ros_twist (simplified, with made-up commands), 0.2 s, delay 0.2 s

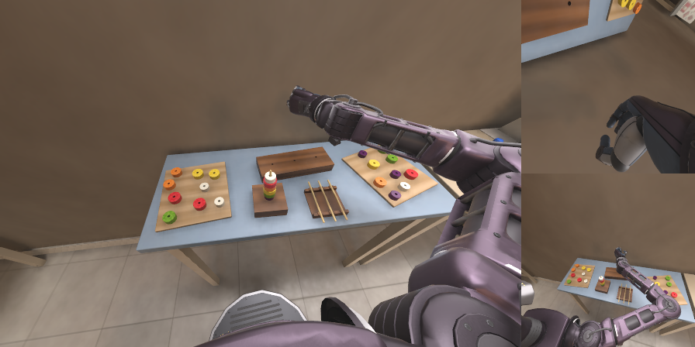R 597 -246 1108, 89 -45 -7, 43 88 -18, 6, tips 14 26 90, 15 53 91, 5 36 63, -8 34 56, -18 33 50. Base. Camera 127 -19 1352, 64 -13 -76, -20 -98 0

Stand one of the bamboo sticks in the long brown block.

twist: {linear: {x: -0.004, y: 0.002, z: -0.001}, angular: {x: 0.05, y: 0.03, z: -0.03}}
gripper: {position: 0.006}
thumb: {thumb_x: 0.000, thumb_y: 0.000, thumb_z: 0.000}
index: {index_x: 0.000, index_y: 0.000, index_z: 0.000}
middle: {middle_x: 0.000, middle_y: 0.000, middle_z: 0.000}
ring: {ring_x: 0.000, ring_y: 0.000, ring_z: 0.000}
little: {little_x: 0.000, little_y: 0.000, little_z: 0.000}
cmd_vel: {linear: {x: 0.000, y: 0.000}, angular: {z: 0.00}}
